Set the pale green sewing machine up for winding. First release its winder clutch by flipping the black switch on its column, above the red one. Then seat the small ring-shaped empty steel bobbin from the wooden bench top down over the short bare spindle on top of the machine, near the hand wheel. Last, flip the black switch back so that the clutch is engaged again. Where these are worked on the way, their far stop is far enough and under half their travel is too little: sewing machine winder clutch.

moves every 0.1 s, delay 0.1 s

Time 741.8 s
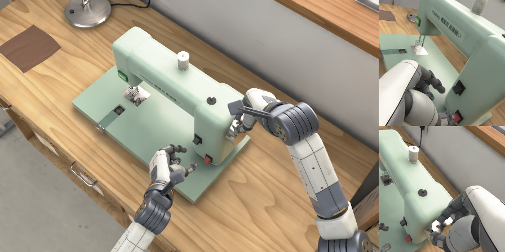C561 R529694366466594503510501599007t515531624i515561626m506544568r490541560l479540554e572689290 L501735359566557548559500419018t515476624i515430626m506457575r490460566l479461559e445722262

R489507544501504500500t501509498i501491497m500501498r499501498
R491508534i502490497m500500497r500501497l500501498
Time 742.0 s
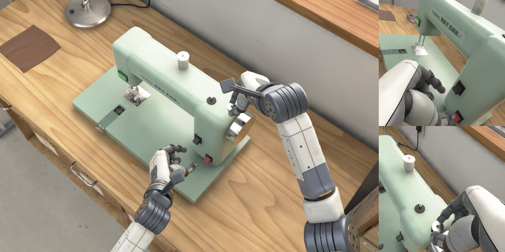C561 R526694376466594503512501599006t515531624i515561626m506544567r490542560l478541554e566685295 L501735359566557548559500419018t515476624i515430626m506457575r490460566l479461559e445722262

R493507523t501510497m500500497l500501498
R496504513t501511497m500501497r500501498 L500500500
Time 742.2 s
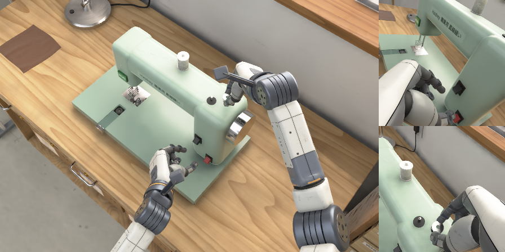C561 R525696382466594503514501599006t515531624i516561626m506544565r490542558l478541553e560681298 L501735359566557548559500419018t515476624i515430626m506457575r490460566l479461559e445722262

hold
R500501501t501509498i501491497l500500499
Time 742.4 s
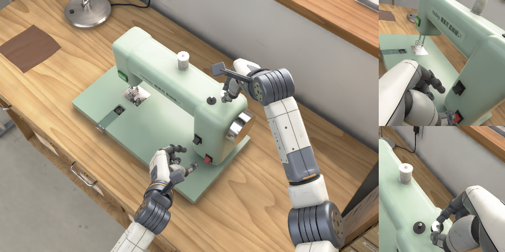C561 R524696384466594504514501599006t515531624i516561626m506545563r490543557l478542552e558679299 L501735359566557548559500419018t515476624i515430626m506457575r490460566l479461559e445722262

Rt501505499i500494498m500500501l501500500
Rt501504499i500495499m500499502r500499501l501499501
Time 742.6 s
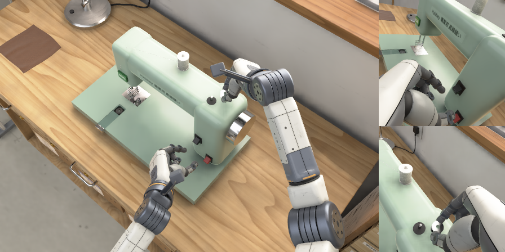C561 R524696384466594504514501599006t515531624i516561626m506545563r490543557l478542551e558679299 L501735359566557548559500419018t515476624i515430626m506457575r490460566l479461559e445722262

Rt501505499i500496499m500499503r500499502l501499502
R496500500m500499503r500499503l500499502
